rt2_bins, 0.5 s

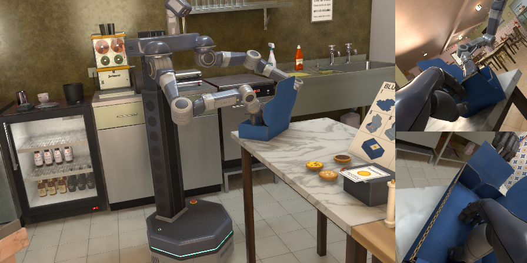R 484 -14 838, 1 0 -100, 12 99 0, 57, tips 15 10 125, 21 83 125, 4 83 126, -13 83 121, -27 85 109. L 503 239 914, 0 -71 -71, 0 71 -71, 6, tips 15 -36 124, 21 -58 125, 4 -58 125, -13 -58 122, -27 -60 110. Base. Camera 1130 -1536 1335, -53 80 -28, 85 53 -8

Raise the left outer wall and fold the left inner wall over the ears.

0 128 128 128 128 128 128 107 127 129 127 128 128 128 128 128 128 128 128 128 128 128 128 124 72 140 129 128 112 186 128 134 128 128 122 128 127 118 128 128 121 128 128 121 128 128 128 128
